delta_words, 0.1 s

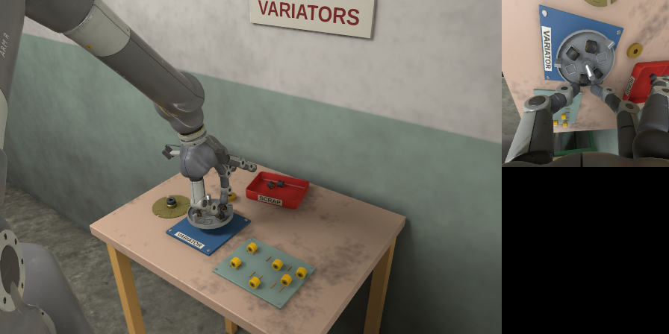R -92 576 833, 22 97 6, 47 -16 87, 18, tips 0 -22 176, 30 121 160, 0 19 178, -30 125 157. Camera 665, -1 50 87, 100 3 0

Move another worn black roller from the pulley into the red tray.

R right 0 tipaway 0 open 1t500500500i500504496m500500500r500499500
